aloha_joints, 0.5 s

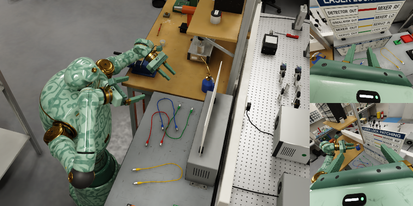R joints 116 39 -42 118 -113 86 20, 367 -46 565, 54 79 -29, 81 -58 -8, 110. L joints 76 65 -23 138 -142 110 0, 439 258 384, 83 -23 -51, -35 -92 -15, 34. Torso joints 347. Base. Camera 752 -866 1475, -22 63 -75, 95 32 -1
[1.330, 1.130, -0.403, 2.409, -2.478, 1.922, 0.002, 0.31, 2.017, 0.674, -0.739, 2.066, -1.977, 1.495, 0.341, 1.00, 0.347, 0.000, 0.000, 0.000]

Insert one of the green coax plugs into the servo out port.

[1.789, 1.089, -1.189, 2.376, -2.859, 2.176, 0.469, 0.31, 2.020, 0.673, -0.739, 2.063, -1.976, 1.496, 0.339, 1.00, 0.346, 0.000, 0.000, 0.000]
